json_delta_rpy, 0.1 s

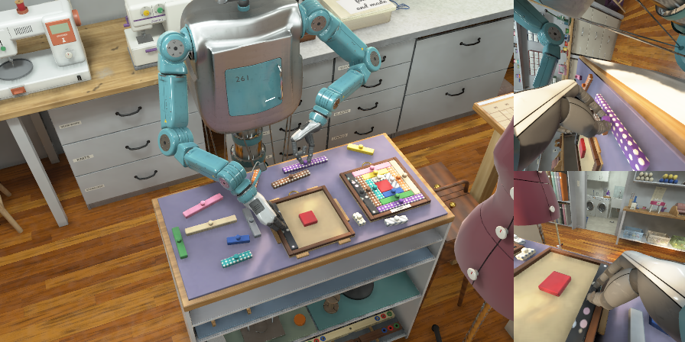R 556 -71 44, 1 56 -83, 100 -3 -1, 4, tips 16 32 125, 16 58 126, 7 45 65. L 318 109 38, 55 -7 -84, 12 99 0, 3, tips 15 -33 125, 16 -59 126, 6 -44 74. Base. Camera 1480 -440 1293, -67 21 -71, 34 94 -3

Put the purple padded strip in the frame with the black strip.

{"right": {"grip": 0.00, "thumb": {"thumb_x": 0.0, "thumb_y": -0.9, "thumb_z": 0.0}, "index": {"index_x": -0.1, "index_y": 1.0, "index_z": 0.0}}, "left": {"grip": 0.00, "middle": {"middle_x": 0.0, "middle_y": -0.2, "middle_z": -2.0}}}
